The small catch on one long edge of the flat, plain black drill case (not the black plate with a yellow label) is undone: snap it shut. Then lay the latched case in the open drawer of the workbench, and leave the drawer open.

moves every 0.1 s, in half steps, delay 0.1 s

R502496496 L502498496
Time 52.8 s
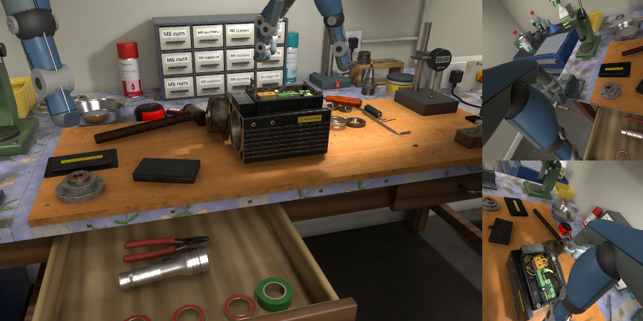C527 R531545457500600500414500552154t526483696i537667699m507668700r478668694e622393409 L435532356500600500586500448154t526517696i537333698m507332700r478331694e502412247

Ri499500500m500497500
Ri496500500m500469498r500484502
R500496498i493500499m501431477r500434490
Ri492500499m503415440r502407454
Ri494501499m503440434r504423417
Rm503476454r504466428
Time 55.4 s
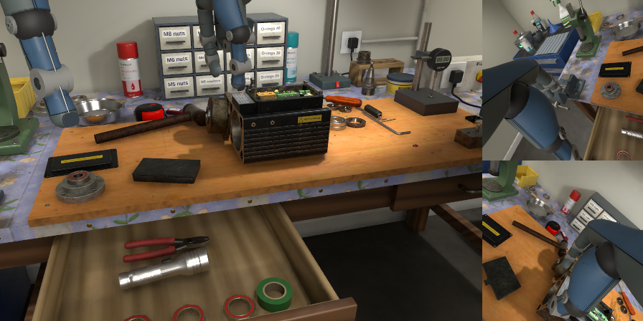C527 R491548439501600500456500590048t526522698i527621699m511570618r482565605e575412355 L435532355500600500586500448154t526517696i537333698m507332700r478331694e502412247

R415546462502542502500e442594535
R413554462502544502500e440610544
R417564462502544502500e436628556 L504496500
R423572463502542504500e440642565
R435572468500538504500e448650565
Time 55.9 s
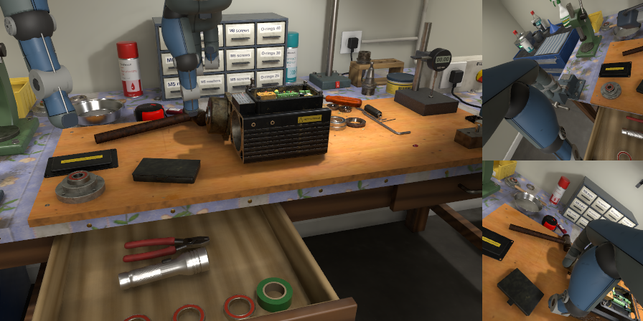C527 R473558431502600501486499599048t526524698i526626699m511570620r482565607e565429361 L435532355500600500586500448154t526517696i537333698m507332700r478331694e502412247

R448566475500532504500e458648558
R465550485500524504500e472626546
R481532490500514504500e483592533
R494514495498506504500
hold
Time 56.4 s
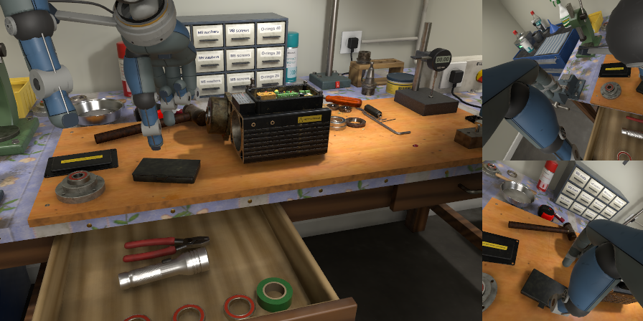C527 R461571426502600503510497599048t526524698i526626699m511570620r482565607e557454370 L435532355500600500586500448154t526517696i537333698m507332700r478331694e502412247

hold
hold
hold
R504510500e495540516
R506526501e494552526
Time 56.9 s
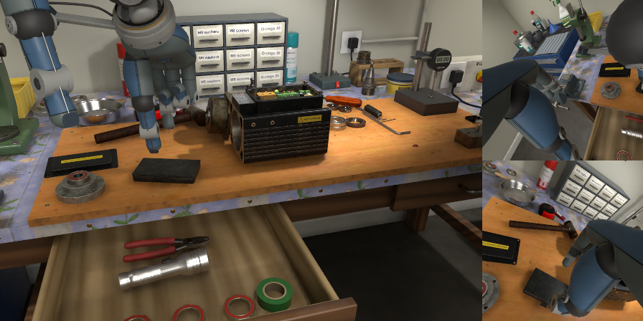C527 R461572425501600501510498599048t526524698i526626699m511570620r482565607e557454371 L435532355500600500586500448154t526517696i537333698m507332700r478331694e502412247

R508552503e494570538
R510568505e493580533
R510564505e492578525
R508550503
R506534501
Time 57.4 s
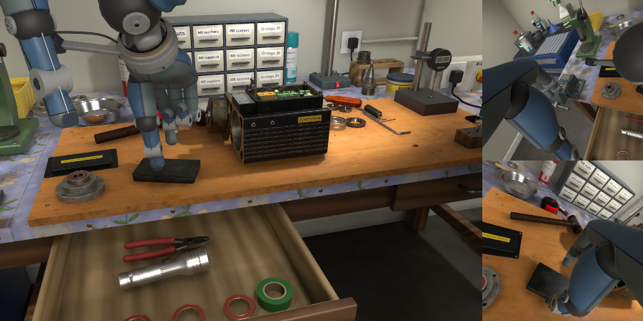C527 R461583426501600501510499599048t526524698i526626699m511570620r482565607e556462376 L435532355500600500586500448154t526517696i537333698m507332700r478331694e502412247

R504526498
R504524498
R504522498
R504520500
R506518501
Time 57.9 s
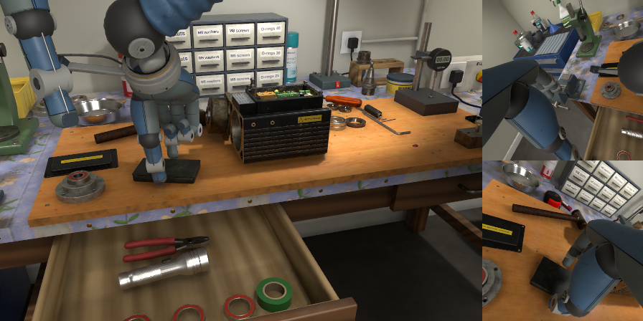C527 R461590426501600501510499599048t526524698i526626699m511570620r482565607e555467376 L435532355500600500586500448154t526517696i537333698m507332700r478331694e502412247

hold
hold
hold
Rt500500501
hold
R506506499t500507500i500496500
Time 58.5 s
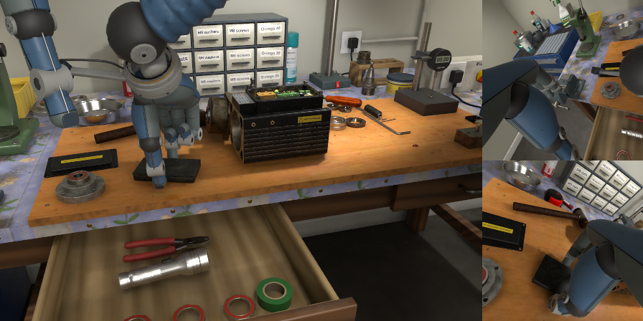C527 R461591426500600501510499599049t526523698i526626699m511570620r482565607e555468376 L435532355500600500586500448154t526517696i537333698m507332700r478331694e502412247

Ri500495500
Rt500502500i500500501
Rt501511499i501491500m500500497r500500498
Rt502522497i503480497m500499495r500500495
Rt503532495i504471495m500499495
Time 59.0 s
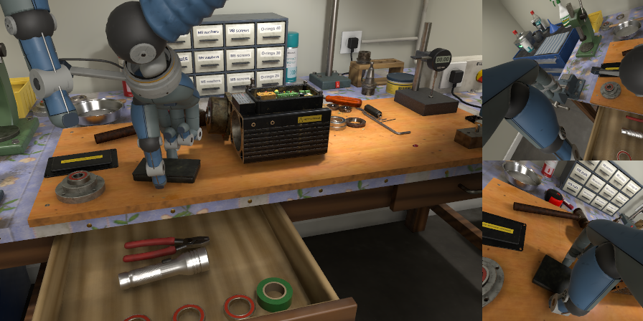C527 R461591426500600501510499599047t526524698i526624700m511570619r482565606e555469376 L435532355500600500586500448154t526517696i537333698m507332700r478331694e502412247

Rm500500495r500500495
Rt503533494i503472495m500500495r500500495
Rm500500495r500501495
Rm500500495r500501496
Ri504471495m500500495r500501496
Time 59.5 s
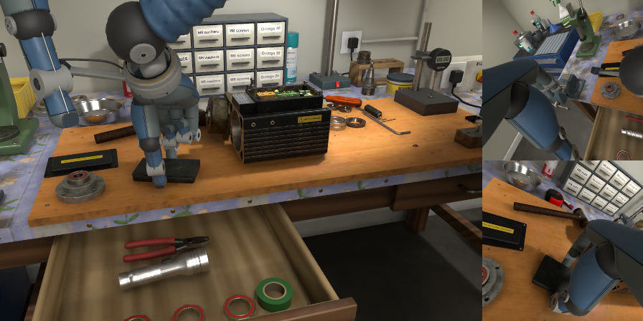C527 R461591426500600500510500599044t525526698i526622699m511570611r482565597e555469376 L435532355500600500586500448154t526517696i537333698m507332700r478331694e502412247

Rm500500495r500501496
R508504501t503530495i503474496m500500495r500501496
R508492501t502523497i502480497m500501496r500502497
R513482495t503519498i502484498m500502497r500502498
R531478475502496500500t502516498i502486498r500502498e505470507
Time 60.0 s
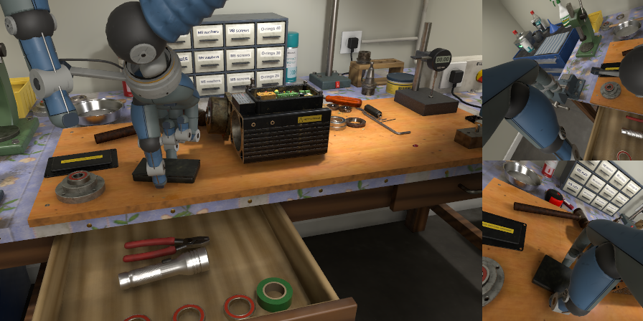C527 R461591426500600500510499599044t526526698i526623700m511570603r481567591e555468376 L435532355500600500586500448154t526517696i537333698m507332700r478331694e502412247

R549478448502492500500t501514499i501488499e513440509
R565482430502488500500t500513499i501489499e516432518
R565490428500488500500t500512499i501490499e514452523
R550502442t500510499i501491499e510484525
R532512463498494498500e504512526
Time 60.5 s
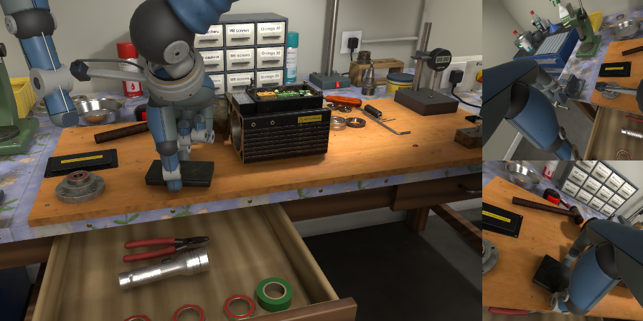C527 R471588416499600503504497600046t526526698i526624700m511572601r481569589e558452377 L435532355500600500586500448154t526517696i537333698m507332700r478331694e502412247

R516518481500498496500i501491499e496536520
R509518493502500496500t501509499i501492499e493546515
R504516496504500498500e491548511
R504514496504500498500e491546509
Rt501508499e491542507
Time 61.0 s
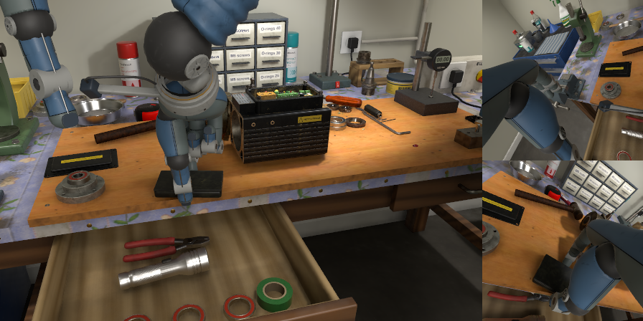C527 R474591411500600505502495600045t526527698i526625700m511572601r481569589e559452380 L435532355500600500586500448154t526517696i537333698m507332700r478331694e502412247

R504512498t501507499
hold
hold
hold
R506494499t501511499i502488499m500500501r500499502
R506478499500502500500t502521498i503479498m500499503r500499503
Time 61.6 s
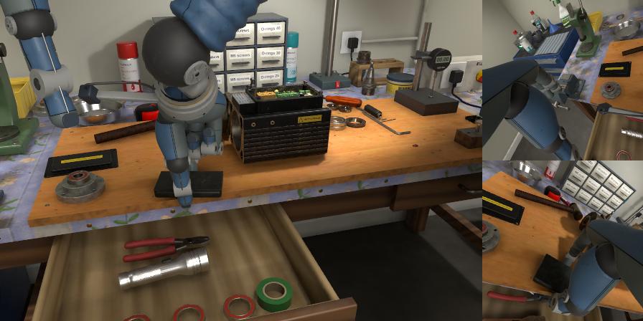C527 R474592411500600506502494600047t526526698i526625699m511572601r481569589e559454380 L435532355500600500586500448154t526517696i537333698m507332700r478331694e502412247

R504456498500510502500t502531495i504469495
R506438499498522502500t502531495i504469495m501500500r499500500
R513436491498532502500t502532494m500501498r500501499
R524450482498538500500m500501498r500501498e494518495
R539474470498540500500e491526493
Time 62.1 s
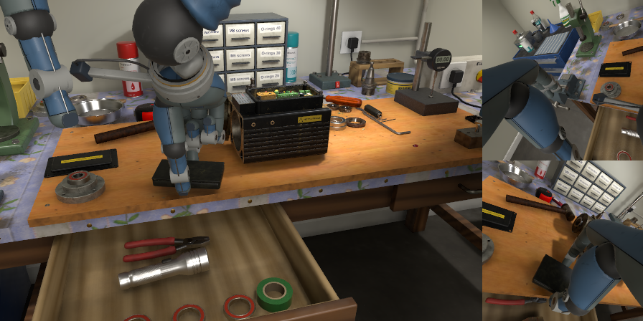C527 R475584411500600505512495599045t526527698i527623700m511572603r481568591e560450379 L435532355500600500586500448154t526517696i537333698m507332700r478331694e502412247

R548492460498542500500
R555500455498542500500
R557502453496542500500
R557502451496542500500
R559502453496542498500e490530495
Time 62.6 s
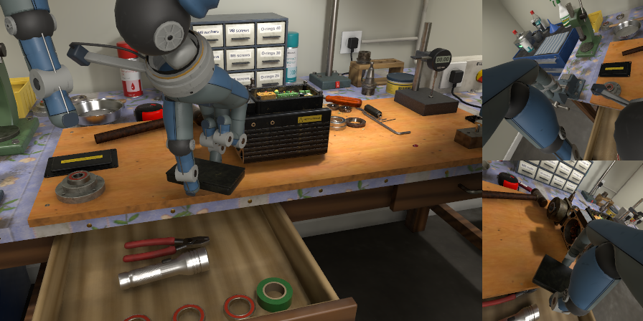C527 R484582402500600504542496591045t526527698i527623700m511572602r481569590e559449377 L435532355500600500586500448154t526517696i537333698m507332700r478331694e502412247

R559502453496542498500e492530501
R557504453496542498500e492532503
R550504459496538498500e494528501
R544502464498532498500e494526499
R533500475498522498500e496524504
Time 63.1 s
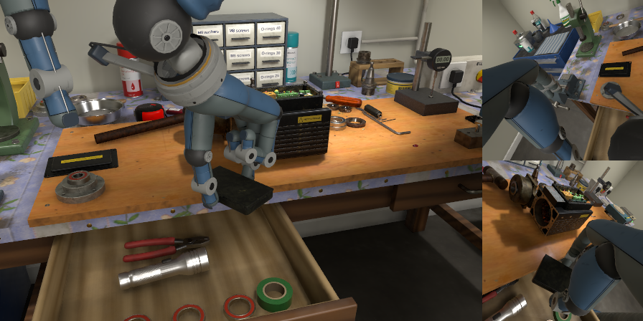C527 R495583392500600502567498574045t526527698i527623700m511572602r481569590e559450376 L435532355500600500586500448154t526517696i537333698m507332700r478331694e502412247

R524498482498516498500
hold
R508498497
hold
Rt504532494m500500499
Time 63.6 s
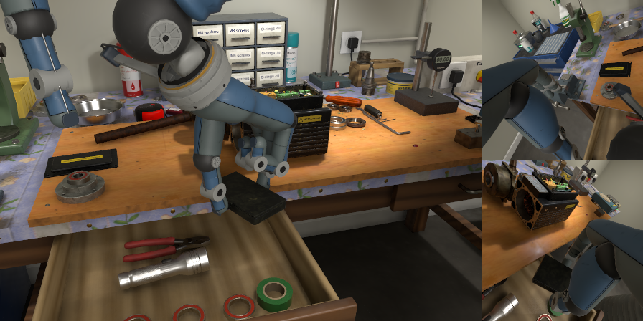C527 R500583388501600502575498566045t526527698i527623700m511572602r481569590e559450376 L435532355500600500586500448154t526517696i537333698m507332700r478331694e502412247

hold
hold
hold
R504494502
R506494503
hold
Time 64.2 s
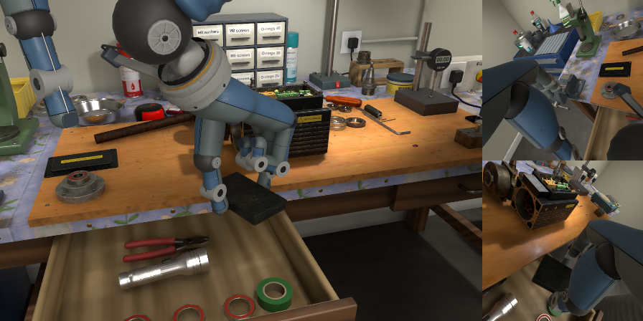C527 R500584388502600501575498566045t527527698i527623700m511572601r481569590e559450377 L435532355500600500586500448154t526517696i537333698m507332700r478331694e502412247

hold
hold
R504512500
R504532502
R506562503
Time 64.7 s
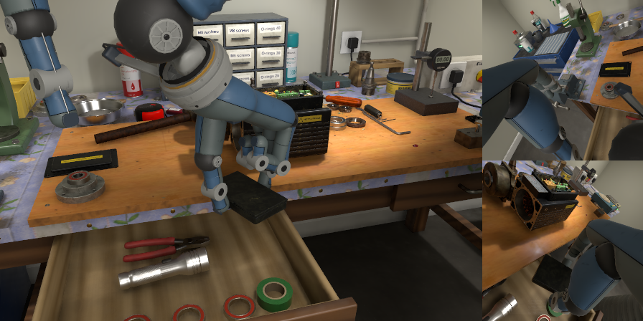C527 R500584388502600501575498566045t527527698i527623700m511572601r481569590e559450377 L435532355500600500586500448154t526517696i537333698m507332700r478331694e502412247

R506582505e484580498
R506594505e484592500
R505596509e488594501
R502588516e492592503
R500578524
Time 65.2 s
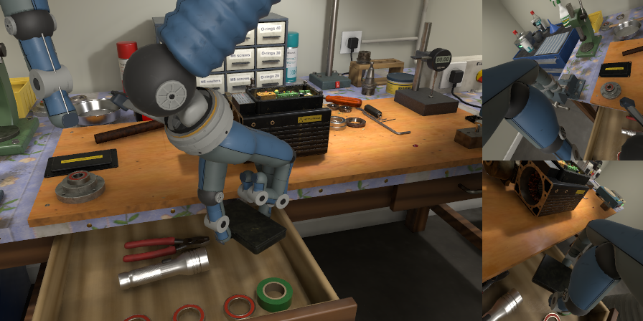C527 R501601389502600501576497565045t527527698i527623700m511572601r481569590e556464376 L435532355500600500586500448154t526517696i537333698m507332700r478331694e502412247

R497566530
R497560530
R498554520
R501548512
R502538504
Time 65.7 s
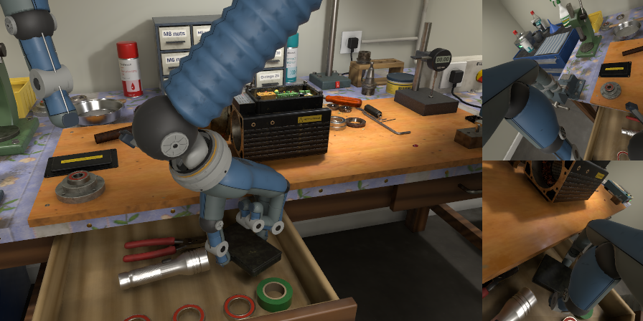C527 R500617395503600501576497565044t527527698i527623700m511572601r481569590e555479377 L435532355500600500586500448154t526517696i537333698m507332700r478331694e502412247

R504530500
R502522500
R504518500
hold
hold
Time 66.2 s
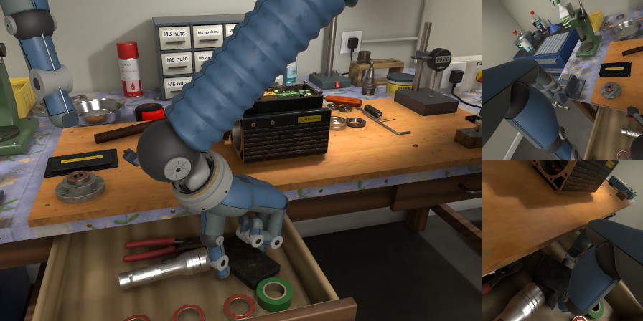C527 R500624395502600501575498566044t527527698i527623700m511572601r481569590e555486376 L435532355500600500586500448154t526517696i537333698m507332700r478331694e502412247

hold
R504496500t502524496i502477496
R504492500t501508499i501492499
Rt500499500i500501500
Rt500498500i501502500
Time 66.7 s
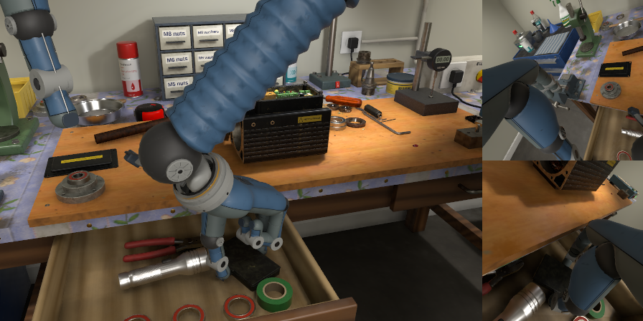C527 R500625395501600501575498566046t527526698i527624700m511572601r481569590e555486376 L435532355500600500586500448154t526517696i537333698m507332700r478331694e502412247

Rt500497500i500503500
R504492500t500496500i500503500
R504480500t500493500i500506500m500498508r500497507
R504460498t500496500i500503500m500499509r500498508e503486508
R505432488t500499500i499500500m500500509r500498508e501458508
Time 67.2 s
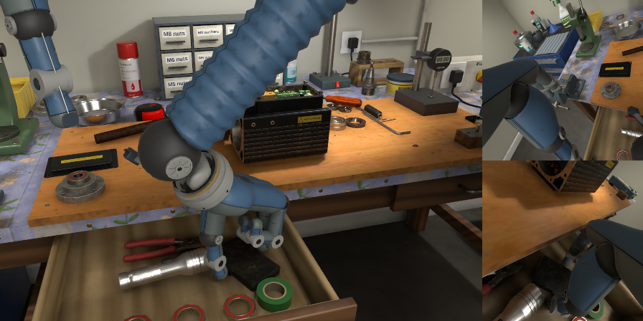C527 R499623395501600501575498566055t527520698i527630700m511570605r481567594e555485376 L435532355500600500586500448154t526517696i537333698m507332700r478331694e502412247

R508406477m500500510r500499508e504434504
R511384469i500499500m500500509r500498507e506414499
R511370467m500499506r500499506e510408497
R511362471498500498500m500500503e512408497
R508360475498498498500e516412500
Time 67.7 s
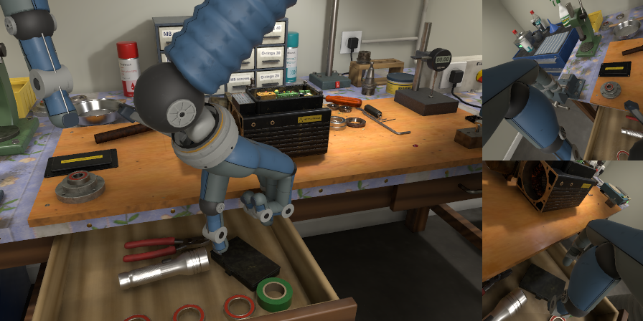C527 R501602390500600502575499566054t527520698i527629700m511570619r481565606e556465377 L435532355500600500586499448154t526517696i537333698m507332700r478331694e502412247

R511364465498490498500e519410490
R515372451498482498500e522410482
R520386442498478498500e523418474
R520402442498478498500e519434474
R516430455498484498500
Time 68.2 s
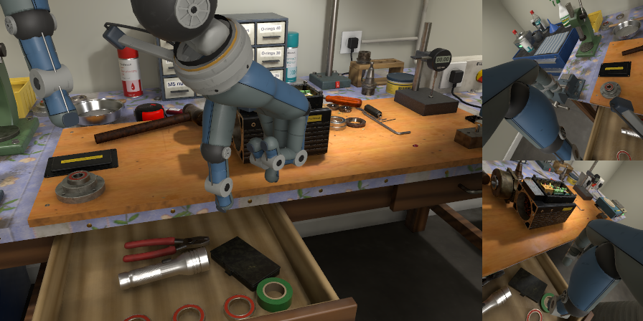C527 R503575381499600501568500573054t527520698i527629700m511570619r481565606e562440374 L435532355500600500586499448154t526517696i537333698m507332700r478331694e502412247

R511452469498490498500
R505476484
R503488494498498498500
hold
hold
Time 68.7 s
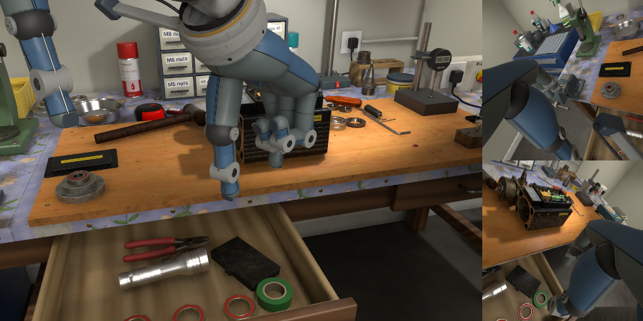C527 R504567376499600501563500578054t527520698i527629700m511570619r481565606e565431371 L435532355500600500586500448154t526517696i537333698m507332700r478331694e502412247

hold
hold
hold
hold
hold
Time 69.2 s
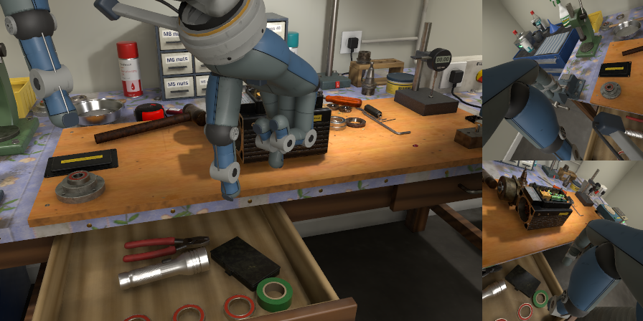C527 R504567375500600500563500578054t527520698i527629700m511570619r481565606e565431371 L435532355500600500586500448154t526517696i537333698m507332700r478331694e502412247

hold
hold
hold
hold
hold
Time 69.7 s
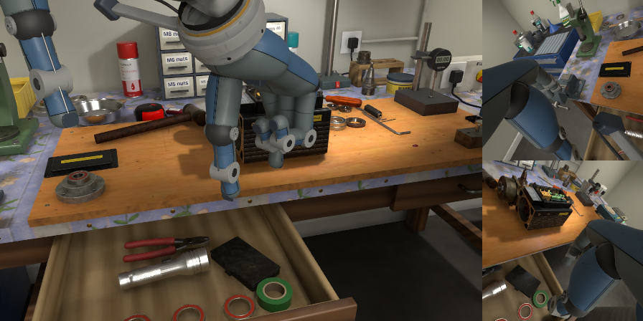C527 R504567375500600500563500578054t527520698i527629700m511570619r481565606e565431371 L435532355500600500586500448154t526517696i537333698m507332700r478331694e502412247

done
